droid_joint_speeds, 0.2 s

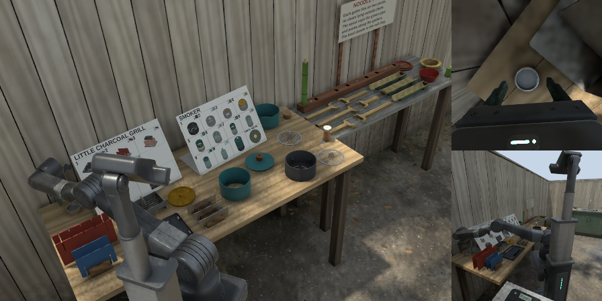R joints -79 83 14 -8 80 67, 302 755 45, 14 3 -99, 22 -98 0, 83. Torso joints 471. Base. Camera -693 -509 1331, 72 35 -60, 38 -92 -8

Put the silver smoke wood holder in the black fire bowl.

[0.00, 0.04, 0.01, 0.00, -0.04, 0.01, 0.25, 0.000, 0.000, 0.000, 0.00]
